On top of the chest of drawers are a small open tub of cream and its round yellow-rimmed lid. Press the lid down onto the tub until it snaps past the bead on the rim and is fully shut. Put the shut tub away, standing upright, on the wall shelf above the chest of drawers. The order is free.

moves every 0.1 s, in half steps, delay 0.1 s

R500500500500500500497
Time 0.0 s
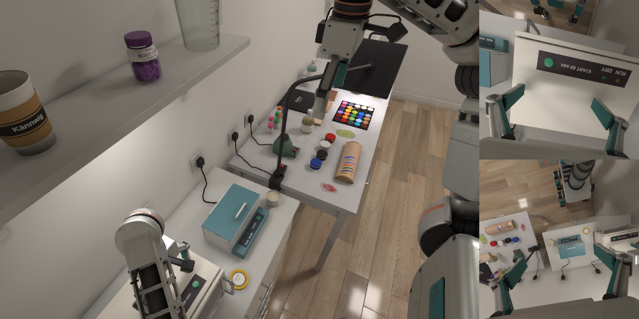C544 R551579382500600500451500413144e623557369 L451680319500600500451500413144e487650251

R492514497500494500500
R479534492499486498494e492522542
R463564485499474498500e483534563
R449590481497464497496
R441606478497456497500
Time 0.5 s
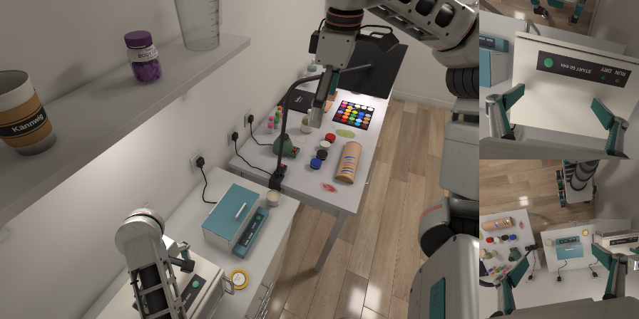C544 R547587380501600500461500408134e620561377 L451680319500600500451500413144e487650251

R437612473499452498497
R437612470499452498500
R437612470499452498496
R438612472499452498500
R438612472500450500496
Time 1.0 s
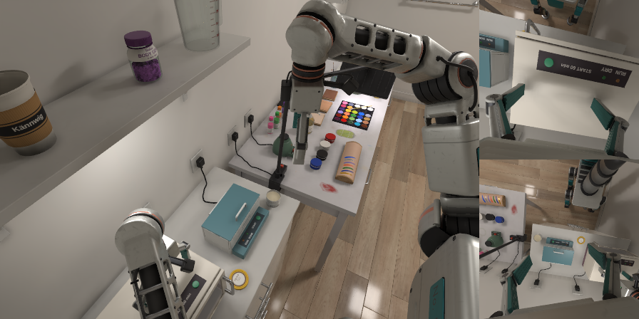C544 R533612374504600500496500400124e611570387 L451680319500600500451500413144e487650251

R441610472498450501500
R442608471498450501497
R444608472498452501500
R445606471498452501496
R448604471500452503500
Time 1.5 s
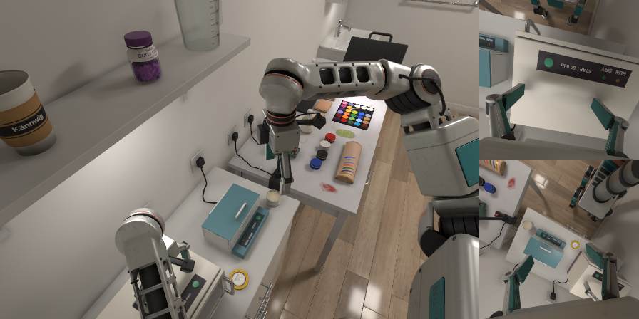C544 R522633369504600501530500405116e600580391 L451680319500600500451500413144e487650251

R451602471498450504497
R452600470498450504500
R454598471497450505497
R455596470497452505500
R458594470495452507497
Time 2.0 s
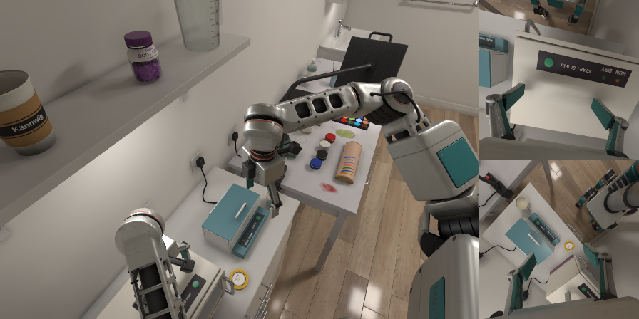C544 R513651363501600501557500418110e591590394 L451680319500600500451500413144e487650251

R462592472494452505500
R464588471494452505497
R468584469492452507500
R471582470492452507497
R474582470491452508500
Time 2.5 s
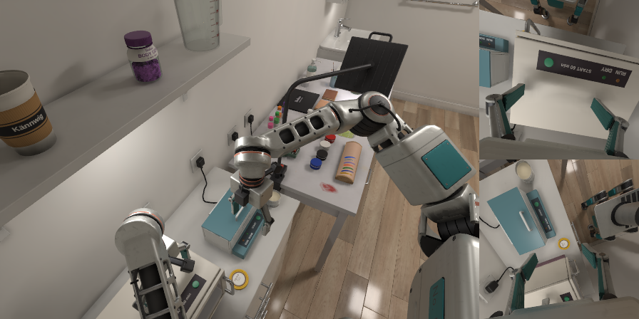C544 R506669357498600496581499442101e584600395 L451680319500600500451500413144e487650251

R474584470490452506497
R475586469490452506500
R474588467490452506497
R475594466490452504500
R475602466490452504500
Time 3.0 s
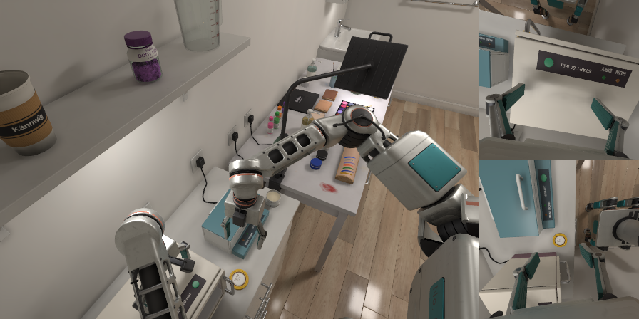C544 R501686351497599489596500472095e578612396 L451680319500600500451500413144e487650251

R478606466490456504500
R480608467491462502500
R486596472493472501500
R490580479496482501500
R495554486498490501497
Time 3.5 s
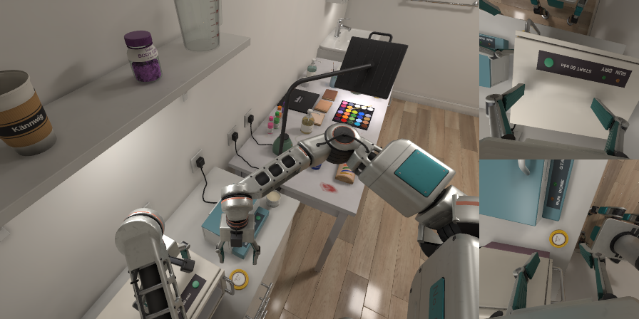C544 R497706345500599483600499496095e571625394 L451680319500600500451500413144e487650251

hold
hold
R500504500
R500502500
hold
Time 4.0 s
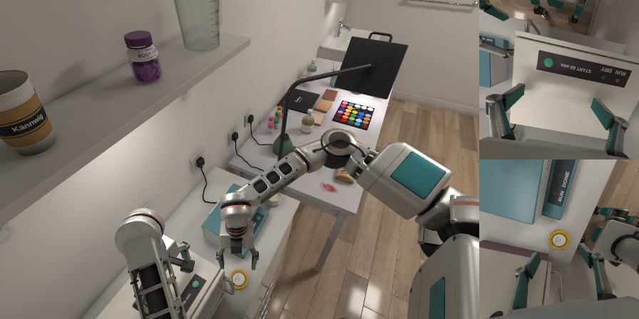C544 R497709344500599483600500498092e570627393 L451680319500600500451500413144e487650251

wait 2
R499520498498500501500
R500540497
R501568492
R499580490
R499584487
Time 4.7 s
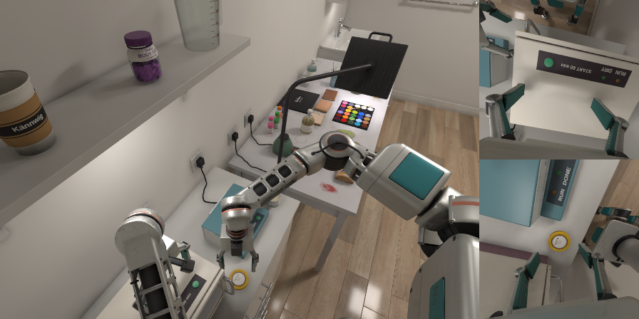C544 R497716343499598482600500498092e569632393 L451680319500600500451500413144e487650251

R499574487
R501558489
R501542492
R499524496
hold
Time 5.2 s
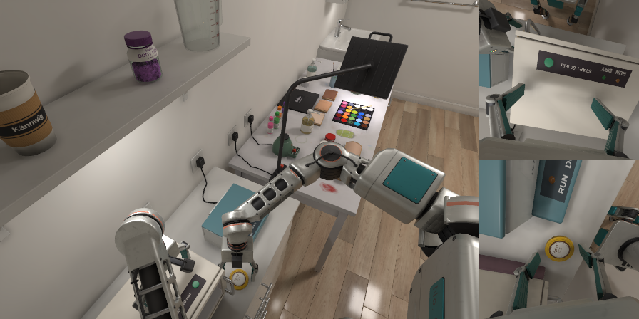C544 R497729341500598482600500498092e568639391 L451680319500600500451500413144e487650251

R500504500
R500502500500500500475
hold
hold
hold
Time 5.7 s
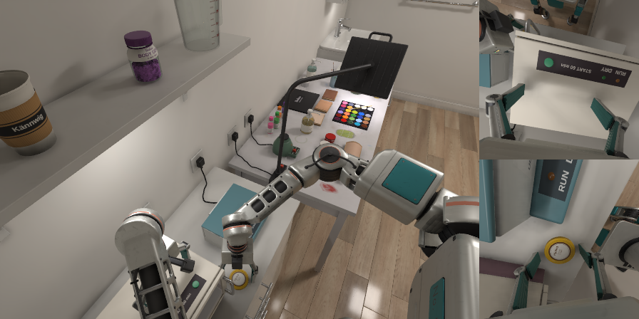C544 R497730341499598482600500498071e568639391 L451680319500600500451500413144e487650251

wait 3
R500500500500500500495
hold
hold
R506476500500494500500
R514452501500488500500
R531434502500476500500
R545434503499464498500
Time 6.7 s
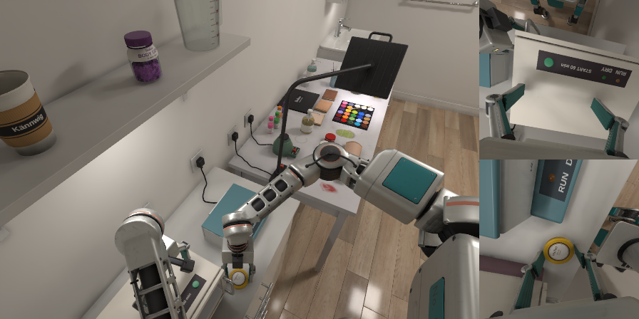C544 R499724341500598482600501503071e569636393 L451680319500600500451500413144e487650251

R555446505499456498500
R559460510500452497500
R559470522502452499500
R560474538502452499500
R557476556499450498500
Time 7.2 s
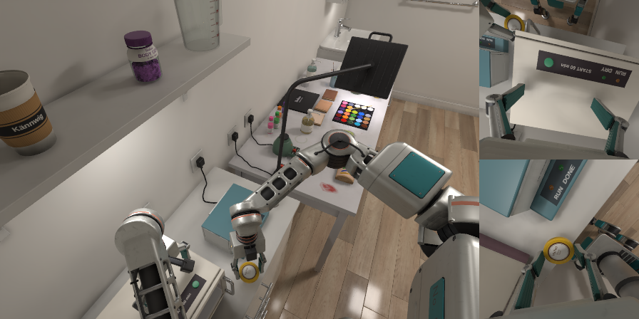C544 R509716343505598483595500531071e575628398 L451680319500600500451500413144e487650251

R556478570499450498500e549468537
R555480585499450498500e554468538
R554480596500452500500
R554482607502452499500
R552482614502452499500
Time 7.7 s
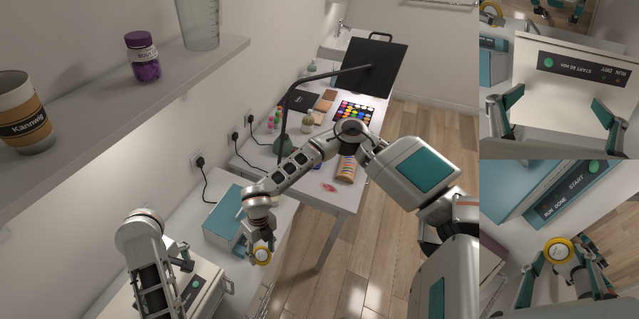C544 R521712361511598486577501564071e586623406 L451680319500600500451500413144e487650251

R551484623502450499500
R550484627502450499500
R548484631502450499500
R545484633502450499500
R541482635502450499500
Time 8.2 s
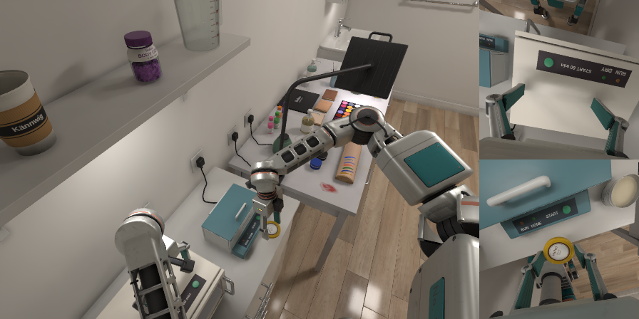C544 R530708386515598491552500586071e598619413 L451680319500600500451500413144e487650251

R538482634500450500500
R529482634500452500500
R522482632502452499500
R509482622502454499500
R498484608502458499500e499500498
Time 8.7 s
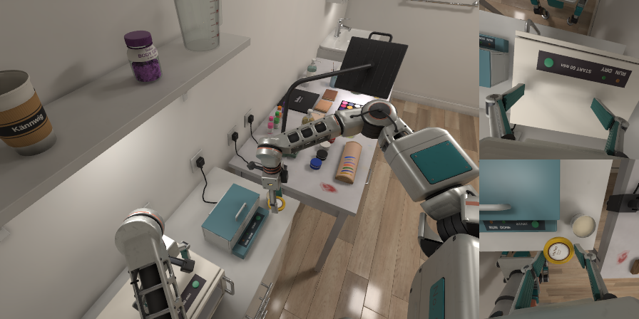C544 R536705410517598495524501597071e605616415 L451680319500600500451500413144e487650251

R489486584502466499500e486508496
R484490564502474499500
R486494539
R490496519501492502500
hold
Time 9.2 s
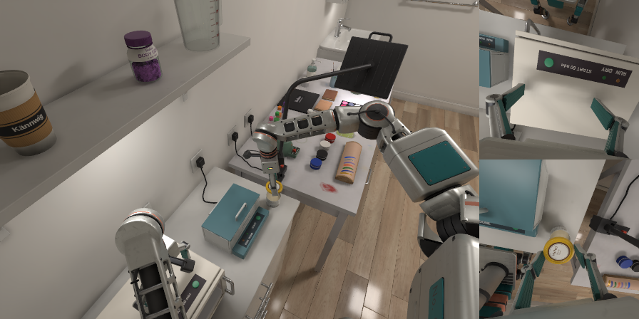C544 R534703425519598499504500600071e603618414 L451680319500600500451500413144e487650251

hold
hold
R504518499
R509538498
R510558499
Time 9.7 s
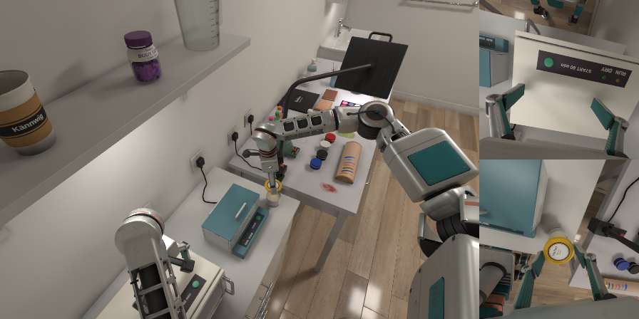C544 R534705425518598499504500600071e603619415 L451680319500600500451500413144e487650251

R507566499
R504564499
R502556499
R502544499
R500532500500500500511
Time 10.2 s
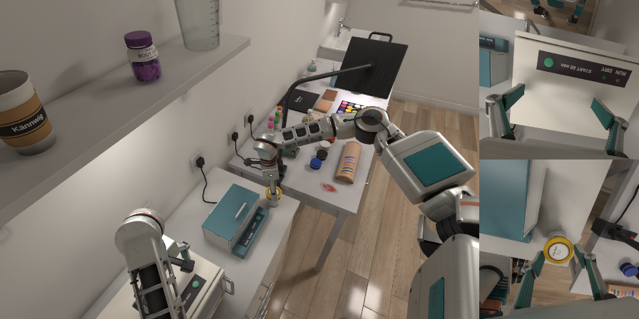C544 R535716425518598499504500600071e602625416 L451680319500600500451500413144e487650251

R500520500
hold
hold
R500498500
R503486500
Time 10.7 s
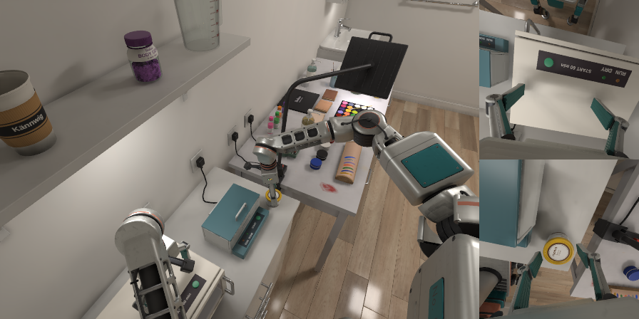C544 R535719425518598499504500600082e602626416 L451680319500600500451500413144e487650251

R504476499
R506474500
R506480498500500500460
R504490499500500500460
R502498499500500500460
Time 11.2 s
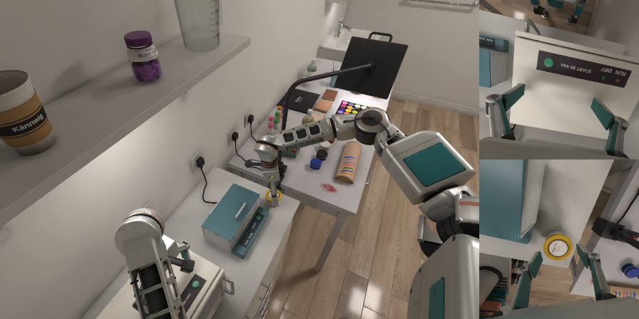C544 R536715425518598499504500600064e604624416 L451680319500600500451500413144e487650251

R502502499500500500476
hold
hold
R500500500
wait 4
R500502500
R500508500
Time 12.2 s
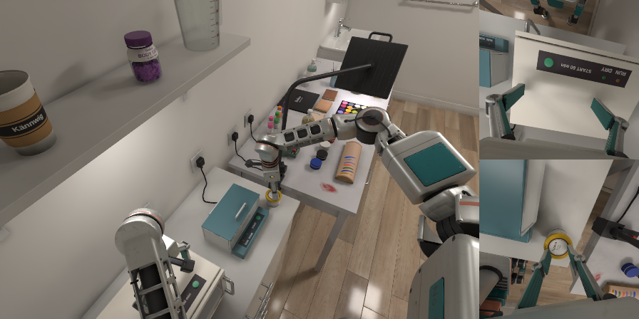C544 R536716425518598499504500600040e604624416 L451680319500600500451500413144e487650251

R500512500
R500514500
R500516500
R500520500
R501526502
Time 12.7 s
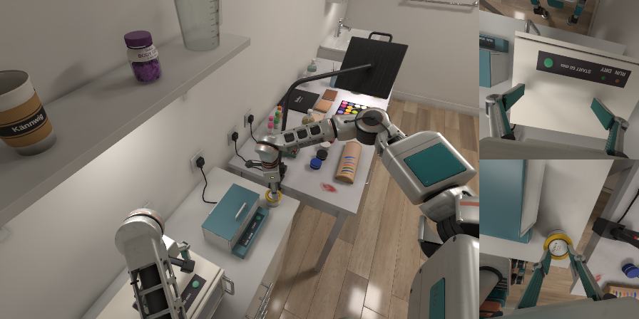C544 R536717424517598500504500600040e604625416 L451680319500600500451500413144e487650251

R501528502
R503532500
R501538502
R501542502
R503548500
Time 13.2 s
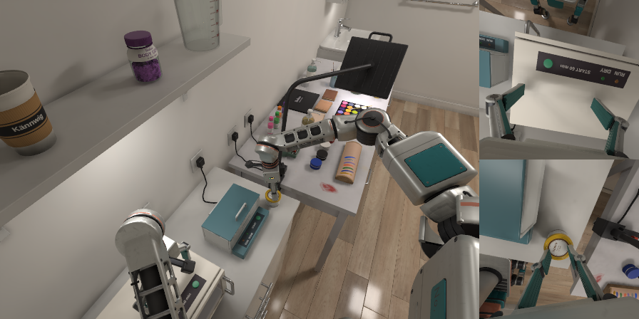C544 R536717424517599500504500600041e603625416 L452680318500600500451500413144e487650251

R504552502
R498504504499500498500 L497504505
hold
R498504504499500498500
hold
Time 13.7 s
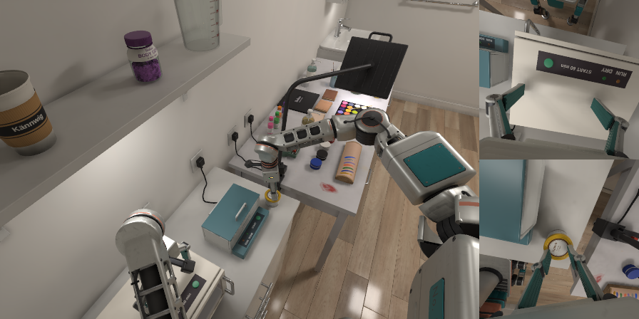C544 R535717425517599499504500600041e604625416 L451680319500600500451500413144e487650251

hold
hold
R503502500500496506540
R503498500500492516540
R497498500500488527540
